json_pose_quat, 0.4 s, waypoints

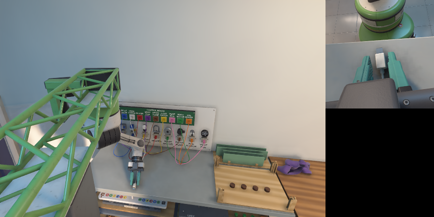R 525 -80 21, -73 7 -68, 9 100 0, 30. Base. Camera -387 -212 930, 91 -4 -42, -4 -100 0
{"arm": {"position": [0.525, -0.080, 0.021], "rotation": [0.401, -0.041, -0.915, -0.018], "gripper": 0.030}, "base": [0.000, 0.000, 0.000]}

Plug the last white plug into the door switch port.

{"arm": {"position": [0.526, -0.080, 0.022], "rotation": [0.398, -0.040, -0.916, -0.021], "gripper": 0.000}}
